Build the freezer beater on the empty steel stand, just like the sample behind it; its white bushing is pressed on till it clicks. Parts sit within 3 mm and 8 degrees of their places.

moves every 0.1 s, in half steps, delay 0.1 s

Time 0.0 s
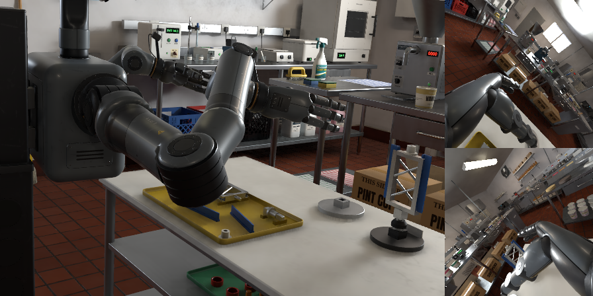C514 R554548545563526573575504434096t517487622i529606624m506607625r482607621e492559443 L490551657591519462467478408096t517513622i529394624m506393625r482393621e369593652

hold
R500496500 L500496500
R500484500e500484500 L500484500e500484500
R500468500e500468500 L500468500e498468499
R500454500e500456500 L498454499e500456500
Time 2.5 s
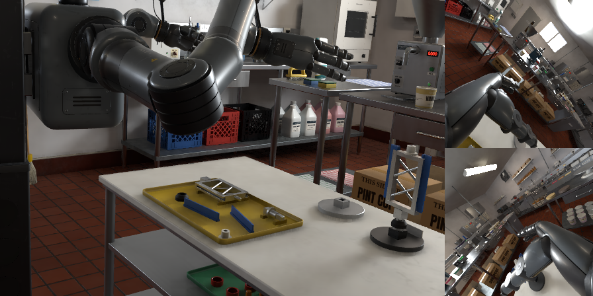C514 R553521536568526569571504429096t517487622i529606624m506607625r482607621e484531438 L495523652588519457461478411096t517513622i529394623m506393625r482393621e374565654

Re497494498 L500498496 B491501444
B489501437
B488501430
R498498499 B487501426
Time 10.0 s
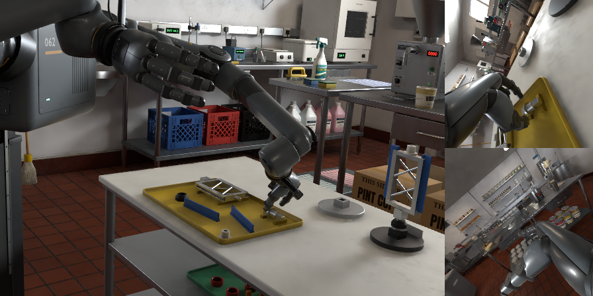C514 R494521439596526507506504400096t517487622i529606623m506607625r482607621e378530411 L542621582471587541434512426024t517482623i526426625m506456575r487460567e494538605

L499522502
L500512500
L500504500
hold
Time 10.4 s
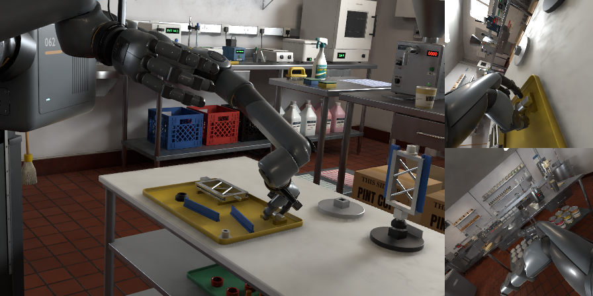C514 R494521440596526507506504400096t517487622i529606623m506607625r482607621e378530411 L542625582471587541434513426024t517482623i526426625m506456575r487460567e494539604

hold
Lt500497500i500502500
Lt500495500i499504500
Lt500495500
Lt500496500i499504500
Lt500496500i499504500
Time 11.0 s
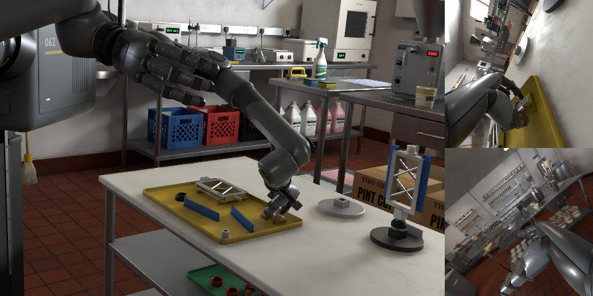C514 R494521440596526507506504400096t517487622i529606623m506607625r482607621e378530411 L542625582471587541434513426018t517477623i526430625m506456575r487460567e494539604

Lt500496500i499504500
Lt500496500i499504500
Lt500496500i499504500
Lt500496500i499505500
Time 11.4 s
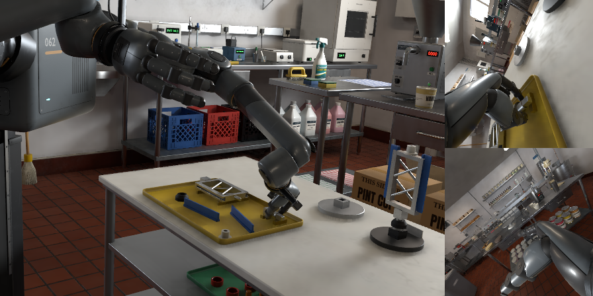C514 R494521440596526507506504400096t517487622i529606623m506607625r482607621e378530411 L542625582471587541434513426011t517473624i525435625m506456575r487460567e494539604

Lt500496500i499505500
Lt500496500i500503500
Lt500496500i500499500
Lt501495499i500506498
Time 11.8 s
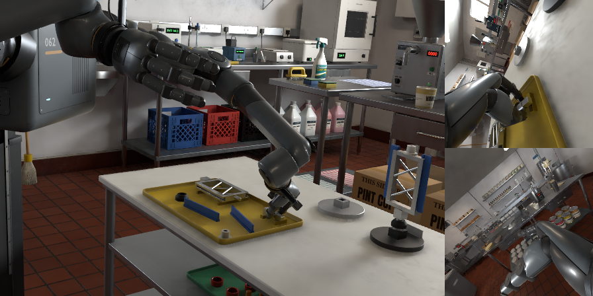C514 R494521440596526507506504400096t517487622i529606623m506607625r482607621e378530411 L542625582471587541434513426006t517469624i525438625m506456575r487460567e494539604

Lt502486495i499516494m500500497r500500497
Lt503478491i498525489
Lt503476491i498525489m500500497r500500497
Lt504476491m500500497r500500497
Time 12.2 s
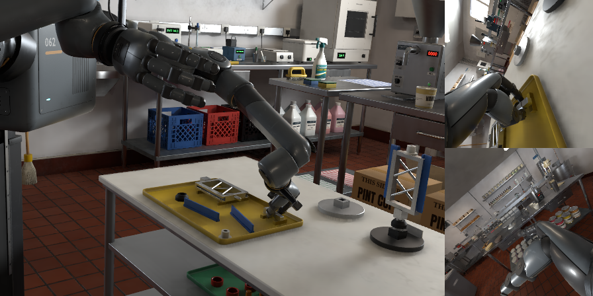C514 R494521440596526507506504400096t517487622i529606623m506607625r482607621e378530411 L542625582471587541434513426002t515467623i525441624m506456572r487460564e494539604

Lm500500497r500500497
Lm500500497r500500497
Lt507476490m500500497r500500497
hold
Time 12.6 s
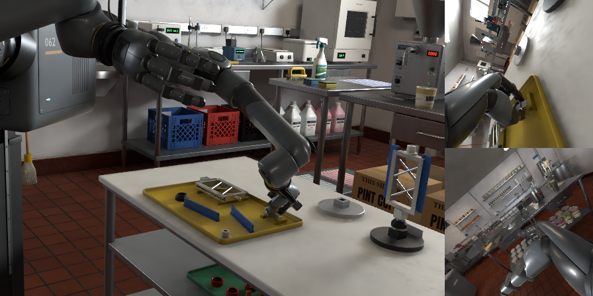C514 R494521440596526507506504400096t517487622i529606623m506607625r482607621e378530411 L542625582471587541434513426002t514467623i525441624m506456568r487460560e494539604

L500496500m500500497r500499497
L500474500
L506448502498500499500t508476491m500500497
L526436512490500493500m500499498r500499499
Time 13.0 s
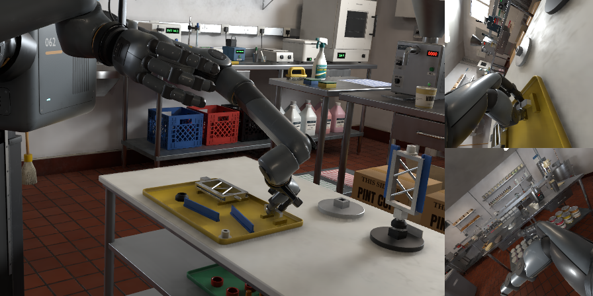C514 R494521440596526507506504400096t517487622i529606623m506607625r482607621e378530411 L543620582472587540434513426002t514467623i525441624m506456565r487459557e494536606

L548438526482498488500
L567444536476496485500
L578452541471496482500
L580458542470496480500
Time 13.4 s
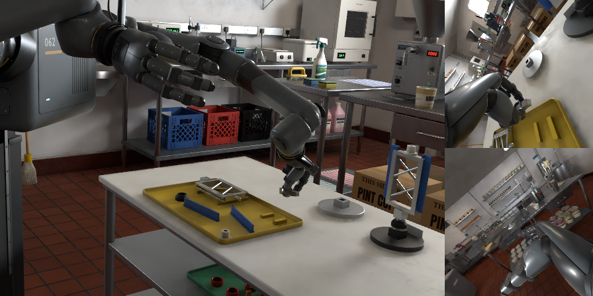C514 R494521440596526507506504400096t517487622i529606623m506607625r482607621e378530411 L556608588481595524437507423003t515467623i525441624m506455564r487458557e492528616

L575462542470496480500
L568468539469496478500
L562474537469496478500
L557482537469496478500
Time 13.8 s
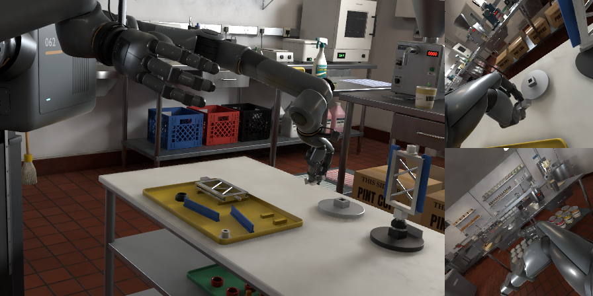C514 R494521440596526507506504400096t517487622i529606623m506607625r482607621e378530411 L572601595495600502440498420003t515467623i525441624m506455564r487458557e489525623

L554488535469496478500
L546494532469496478500
L541496529468496479500
L537500531470496480500t508476491r500499500
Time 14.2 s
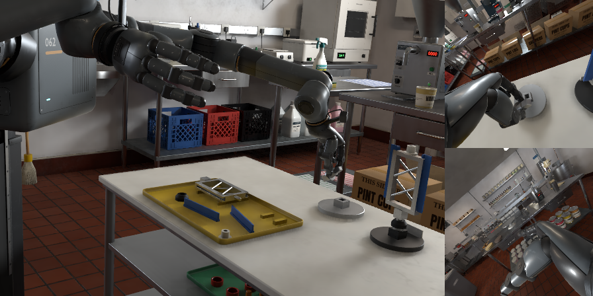C514 R494521440596526507506504400096t517487622i529606623m506607625r482607621e378530411 L582600601508598482441490420003t515467623i525441624m506455564r487458557e486526627

L534504529471496479500
L529506526469496478500
L525506524469496478500
L519508522468496479500
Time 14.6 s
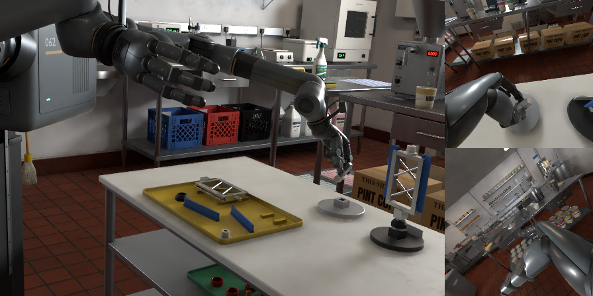C514 R494521440596526507506504400096t517487622i529606623m506607625r482607621e378530411 L591600606525588459441480422003t516468623i525441624m506455564r486457557e481530633

L513512520468496479500
L507514519469496478500
L501516517469496478500
L497518515468496479500
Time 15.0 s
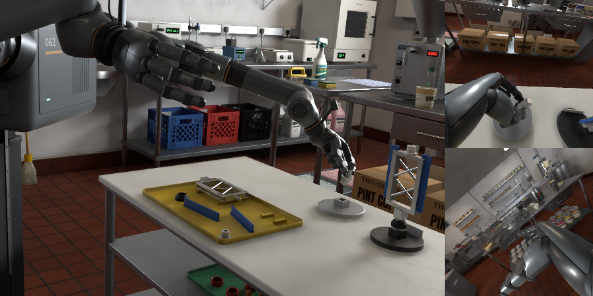C514 R494521440596526507506504400096t517487622i529606623m506607625r482607621e378530411 L593602610538571441439472426003t516468623i525441624m506455564r486457557e476536637

L495520511468496479500
L493524510473496480500
L493532510478496483500
L496534507487496491500
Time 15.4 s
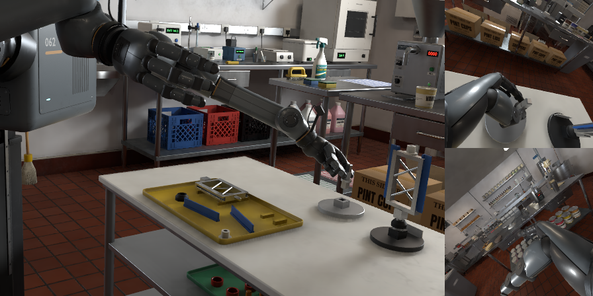C514 R494521440596526507506504400096t517487622i529606623m506607625r482607621e378530411 L593606612548552430437465431003t516468623i525441624m506455564r486457557e470548639

L496530502495498497500
L498516499
Lt508475491
hold
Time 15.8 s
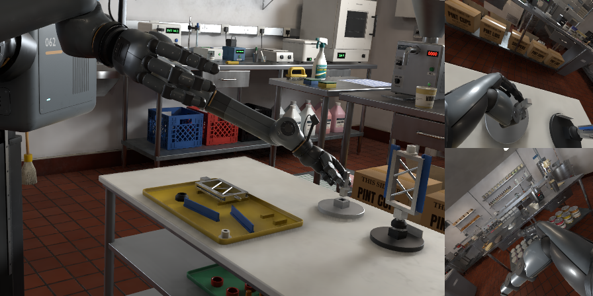C514 R494521440596526507506504400096t517487622i529606623m506607625r482607621e378530411 L592610612550550429437465431003t516468623i525441624m506455564r486457557e469552637

L500498500
hold
hold
hold
hold
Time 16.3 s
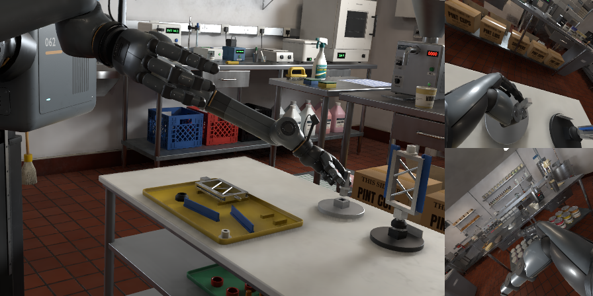C514 R494521440596526507506504400096t517487622i529606623m506607625r482607621e378530411 L593610612550550429437465431003t517468623i525441624m506455564r486457557e469552637

hold
L498500499502502497500
L497502501505504496500
L497504501505504496500
L498502503503504495500
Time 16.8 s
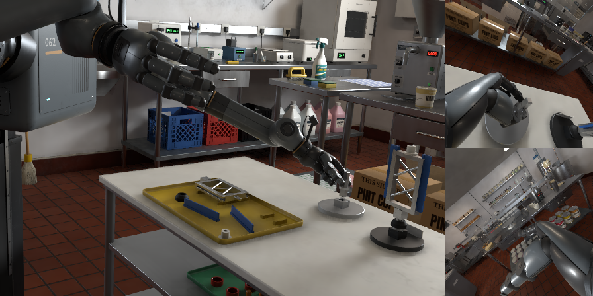C514 R494521440596526507506504400096t517487622i529606623m506607625r482607621e378530411 L592611612549551429435468431003t517468623i525441624m506455564r486457557e468553637

L498504503504504493500
L499502502506504494500
L498502499505504496500
L498502499503504495500
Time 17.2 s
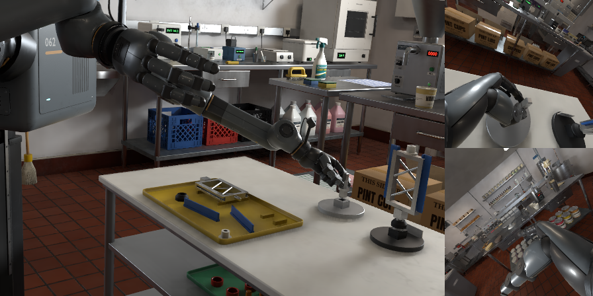C514 R494521440596526507506504400096t517487622i529606623m506607625r482607621e378530411 L592612612549551430431473432003t517468623i525441624m506455564r486457557e467556636

L497506501503504495500
L499510502
L499512502
L500510500
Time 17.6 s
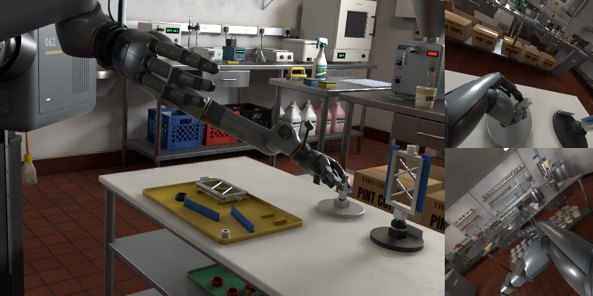C514 R494521440596526507506504400096t517487622i529606623m506607625r482607621e378530411 L592614613549552430430476433003t517468623i525441624m506455564r486457557e466559635

L499508497
L498506499
hold
hold
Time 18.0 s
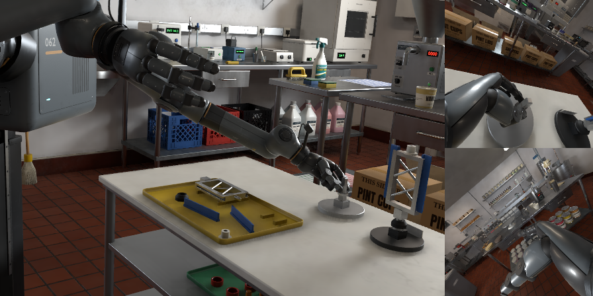C514 R494521440596526507506504400096t517487622i529606623m506607625r482607621e378530411 L592615613549551430430476433003t517468623i525441624m506455564r486457557e466560634

hold
L500504500
L500510500
L500512500499502502500
L500510500
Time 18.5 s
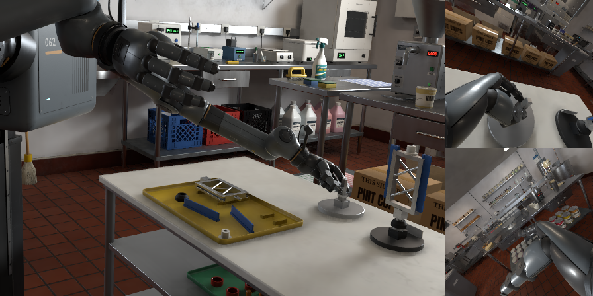C514 R494521440596526507506504400096t517487622i529606623m506607625r482607621e378530411 L592617613549551429430475433003t517468623i525441624m506455564r486457557e466562632

L500508500
L500506500498500499500
L499506502
L499508502
